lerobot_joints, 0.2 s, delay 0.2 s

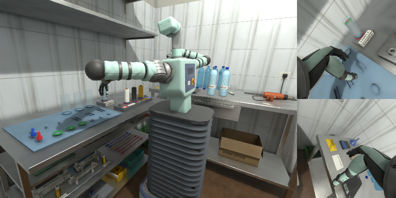R joints 110 139 -80 135 -140 118 -145, 269 -505 314, 0 0 -100, 50 -87 1, 81, tips 13 -10 103, 18 89 104, 3 90 105. L joints 67 78 -61 124 77 -73 80, 483 223 140, 0 -1 -100, -98 19 -1, 52, tips 13 -7 104, 20 -72 106, 6 -71 105. Torso joints 253. Base. Camera -303 924 393, 49 -83 -26, -86 -52 3
{"right_j1.pos": 109.6, "right_j2.pos": 139.0, "right_j3.pos": -80.2, "right_j4.pos": 135.2, "right_j5.pos": -139.8, "right_j6.pos": 118.4, "right_j7.pos": -145.2, "right_grip.pos": 100, "right_thumb_x.pos": 12.6, "right_thumb_y.pos": -10.4, "right_thumb_z.pos": 103.3, "right_index_x.pos": 17.8, "right_index_y.pos": 89.0, "right_index_z.pos": 104.3, "right_middle_x.pos": 3.4, "right_middle_y.pos": 89.6, "right_middle_z.pos": 105.3, "left_j1.pos": 67.2, "left_j2.pos": 78.2, "left_j3.pos": -61.4, "left_j4.pos": 124.2, "left_j5.pos": 77.4, "left_j6.pos": -73.1, "left_j7.pos": 80.0, "left_grip.pos": 64, "left_thumb_x.pos": 12.9, "left_thumb_y.pos": -7.1, "left_thumb_z.pos": 104.5, "left_index_x.pos": 20.1, "left_index_y.pos": -71.6, "left_index_z.pos": 105.6, "left_middle_x.pos": 5.7, "left_middle_y.pos": -71.2, "left_middle_z.pos": 105.3, "t1.pos": 253.1, "forward.pos": 0.0, "left.pos": 0.0, "turn_left.pos": 0.0}

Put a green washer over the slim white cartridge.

{"right_j1.pos": 109.6, "right_j2.pos": 138.9, "right_j3.pos": -80.2, "right_j4.pos": 135.2, "right_j5.pos": -139.9, "right_j6.pos": 118.4, "right_j7.pos": -145.1, "right_grip.pos": 100, "right_thumb_x.pos": 12.6, "right_thumb_y.pos": -10.3, "right_thumb_z.pos": 103.3, "right_index_x.pos": 17.8, "right_index_y.pos": 89.0, "right_index_z.pos": 104.3, "right_middle_x.pos": 3.4, "right_middle_y.pos": 89.6, "right_middle_z.pos": 105.3, "left_j1.pos": 55.9, "left_j2.pos": 92.5, "left_j3.pos": -60.1, "left_j4.pos": 123.5, "left_j5.pos": 73.3, "left_j6.pos": -57.3, "left_j7.pos": 70.6, "left_grip.pos": 64, "left_thumb_x.pos": 12.7, "left_thumb_y.pos": -7.1, "left_thumb_z.pos": 104.5, "left_index_x.pos": 20.1, "left_index_y.pos": -71.8, "left_index_z.pos": 105.5, "left_middle_x.pos": 5.7, "left_middle_y.pos": -71.4, "left_middle_z.pos": 105.4, "t1.pos": 253.1, "forward.pos": -0.1, "left.pos": 0.1, "turn_left.pos": 0.0}
